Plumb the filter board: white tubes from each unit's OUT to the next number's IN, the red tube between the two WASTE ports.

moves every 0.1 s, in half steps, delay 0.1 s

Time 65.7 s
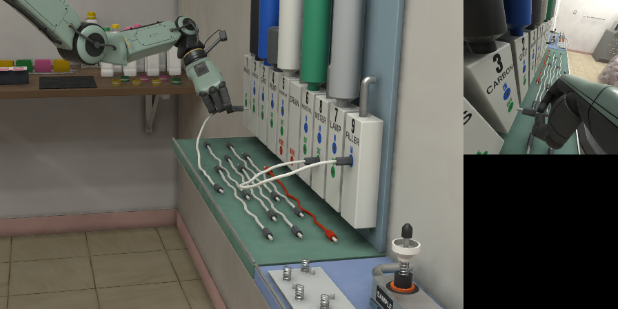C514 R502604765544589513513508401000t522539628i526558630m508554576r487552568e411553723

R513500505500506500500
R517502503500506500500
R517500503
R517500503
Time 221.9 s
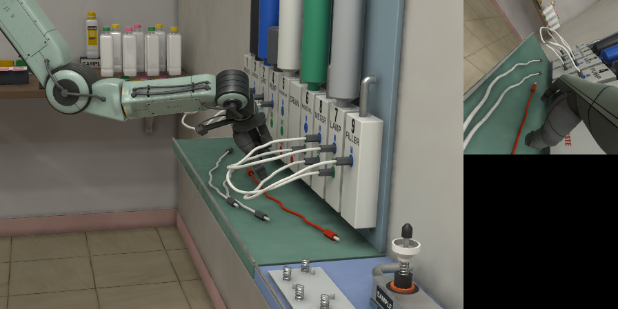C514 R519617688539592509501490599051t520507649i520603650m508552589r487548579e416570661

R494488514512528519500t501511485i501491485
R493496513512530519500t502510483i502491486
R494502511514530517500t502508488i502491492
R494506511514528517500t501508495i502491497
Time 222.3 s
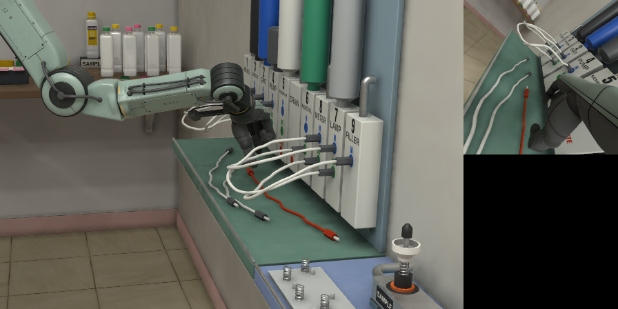C514 R517615691528596510525483595030t522522632i522589632m508552589r487548579e413572662

R497508511514528517500t500509498i501490499
R495510510512528516500t500508500i501495500
R495508510512528516500t500505500i501495500
R494504511514528517500t500505500i500496500
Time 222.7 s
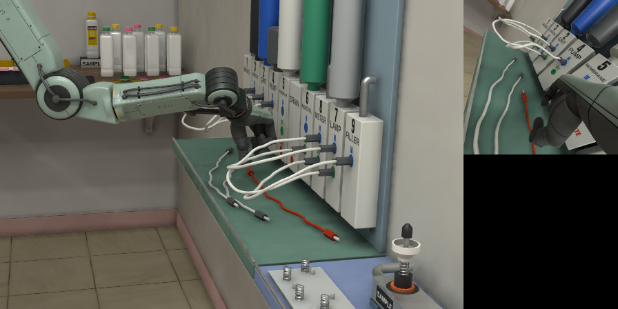C514 R516617693517597515547479585015t522532629i523579630m508552589r487548579e410574663

R495502513514528517500t500497499i500498499
R494506511514528517500t500500499i500496499m500500498r500500498
R493506510512528516500i500499500m500501500r500500501
R493504510512528516500t500503501r500500501
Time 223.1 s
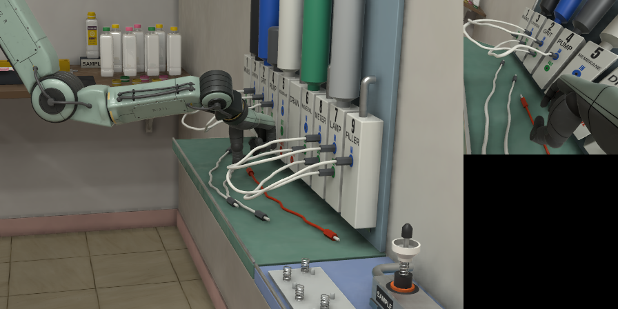C514 R514618696508597522567478571012t522533628i524575630m508552588r487549579e407576664

R494506511514528517500t500500501m500500501
R495508513512528519500t500502499i500497499m500500499r500500499
R500508514512528519500t500501499i500501500m500500501r500499500
R502508514512528519500i500500501m500500501r500499500
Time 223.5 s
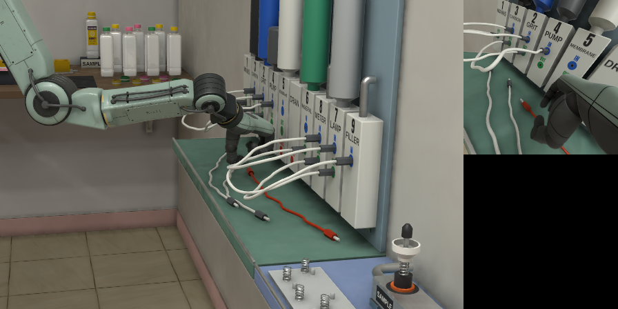C514 R513619700499595532585484550009t522535628i524574630m508553589r487548579e404577665

R505508517512530519500t500502501i500502501r500500501
R509508519511528517500r500501500
R511512514512526516500
R511512512511526514500
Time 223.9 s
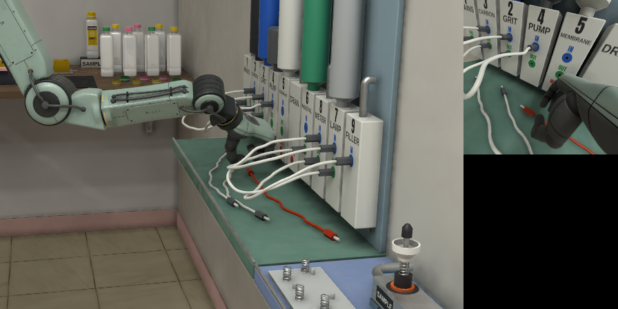C514 R514621703494591542595493529008t522537629i524576631m508552590r487549580e404577667

R508512509508522514500
R505510506507516510500
R503508503504510504500
R501508501501506504500
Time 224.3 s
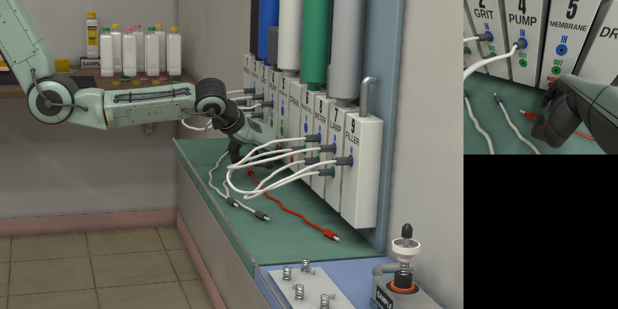C514 R516624705493588547599499516008t522537629i524576631m508552590r487549580e405577668

R500506500
R500502500500500500500
hold
hold
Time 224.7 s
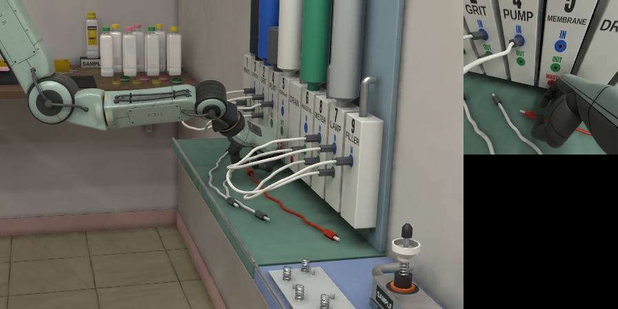C514 R516624705492588547599500515008t522537629i524576631m508552590r487549580e405577668

R500508500
R499516501499500499500
R499524501499502499500
R500528500
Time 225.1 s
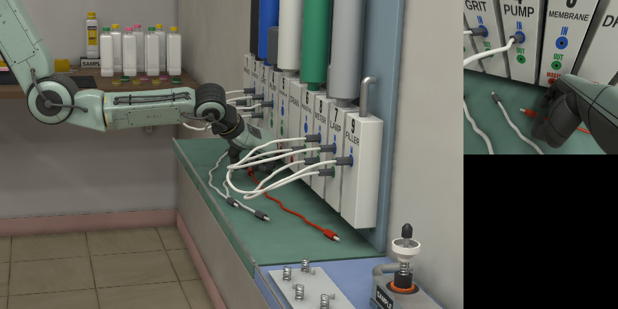C514 R516627705493588547599500515008t522537629i524576631m508552590r487549580e404577668

R500524500
R500514500
hold
hold
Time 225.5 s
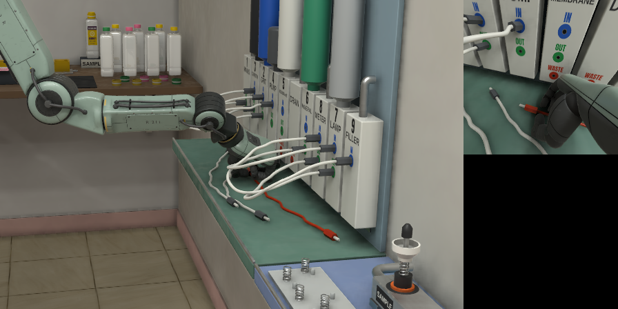C514 R516631705493588547599500514008t522537629i524576631m508552590r487549580e404577668

hold
R500502500t500502500i500496500
R500504500t500504500i500495500
R500504500i500495500
Ri501495500
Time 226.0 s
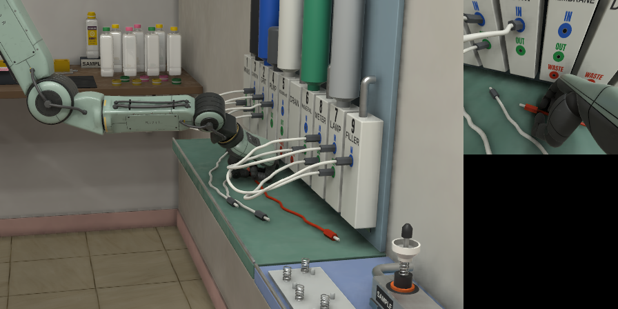C514 R516631705493588547599500514003t523540629i524571631m508552590r487549580e404577668

Rt500502500i501495500
Rt500503500i501495500
R500502500t499503500i500495500
Rt499504500i500495499
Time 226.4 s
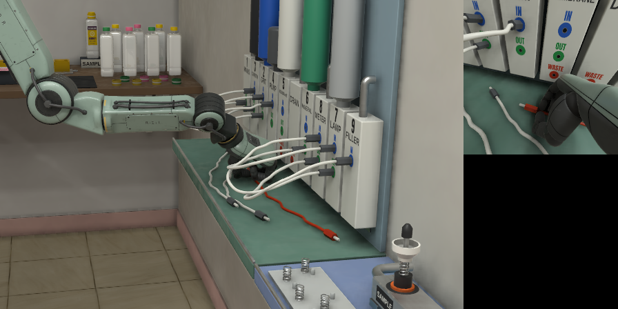C514 R516631705493588547599500514000t523543629i525565631m508552590r487549580e404577668

Rt499504500i501495499
R500502500t499505500i501494499
R500494500t499501499i500497498
R500486500t500505497i501494496m500500498r500500498
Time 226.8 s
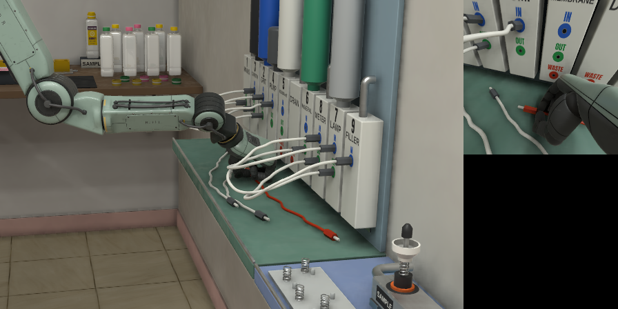C514 R515631705493588547599500514000t523544630i525564632m508552590r487549580e404577668

R501478501t500508496i502492495m500499496r500500496
R500474500t500506498i501494497
R500480500t500505498i501495497m500500496r500500496
Rm500500496r500500497
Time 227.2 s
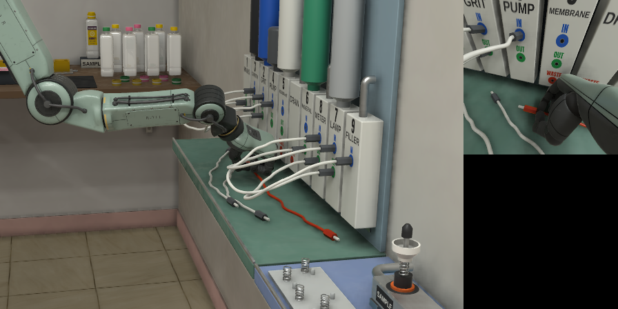C514 R516626705493588547599500514000t523544629i525564632m508552584r487549574e404577668

Rm500500496r500500497
Rm500500496r500501497
R500498500
R497486500m500501498r500501498
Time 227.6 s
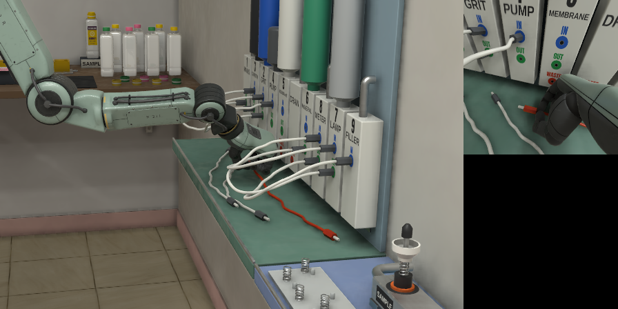C514 R516626705493588547599500514000t523544629i525564632m508552580r487550571e404577668

R496468498500502497500
R494442497500502494500
R492418497502502493500
R492400494503504492500
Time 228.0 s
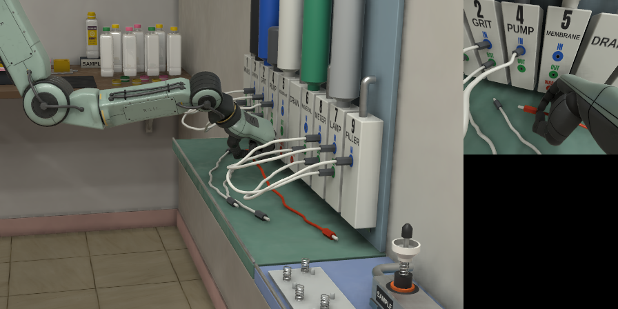C514 R514611705499588548599495512000t523544629i525564632m508553579r487550570e401578668

R490394495503504492500t500506497i501494496m500501498r500501499
R490392498503504492500i501493496r500501498
R490392504503504492500t500507496m500501498
R488392517503502492500t500508496i501492495
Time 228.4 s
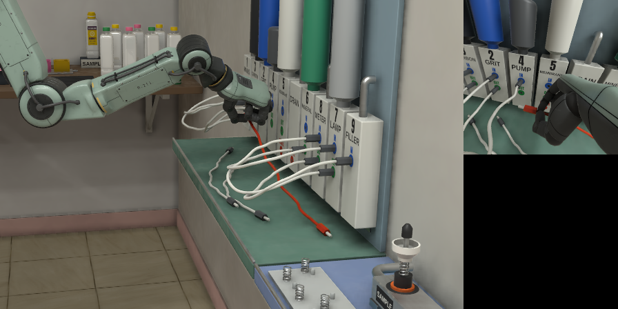C514 R513590704506587549599488509000t523544629i525564632m508554577r487551569e400579668

R486396529503500492500t500509496i502491495m500500499r500501499
R486402543503500492500m500500499
R486404552503500492500
R486406558502500493500
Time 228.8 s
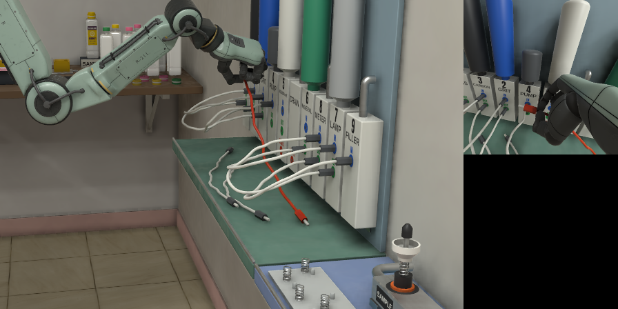C514 R510568713512585551598481507000t523544629i526564632m508554576r487552568e404577671

R486408558502500493500
R486408558502498493500
R482412553503502494500
R471436536506516497500
